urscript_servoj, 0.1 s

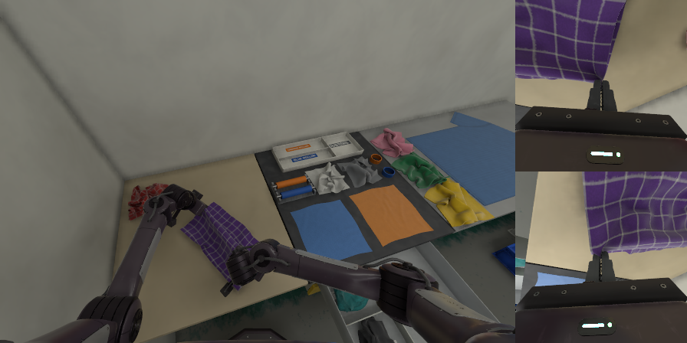R joints 31 15 -80 86 -37 -77 150, 393 14 886, 41 -13 -90, 56 82 13, 2. L joints 17 9 -1 64 -28 -53 -9, 607 233 885, 40 -13 -91, 57 81 13, 2. Torso joints 933. Base. Head 0 49. Camera 134 2 1641, 66 0 -75, 0 -100 0
servoj([0.5415, 0.2565, -1.4022, 1.4964, -0.6444, -1.3498, 2.6227]) # right
rq_move(251) # right
servoj([0.2989, 0.1649, -0.0244, 1.1113, -0.4952, -0.9171, -0.1572]) # left
rq_move(251) # left
set_torso([0.933])
set_base([0.000, 0.000, 0.0000])
set_head([0.0010, 0.8487])

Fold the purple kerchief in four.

servoj([0.5679, 0.2637, -1.4312, 1.4393, -0.6126, -1.2811, 2.6059]) # right
rq_move(248) # right
servoj([0.3541, 0.1534, -0.0750, 1.0019, -0.4332, -0.8651, -0.1819]) # left
rq_move(248) # left
set_base([0.000, 0.000, -0.0001])
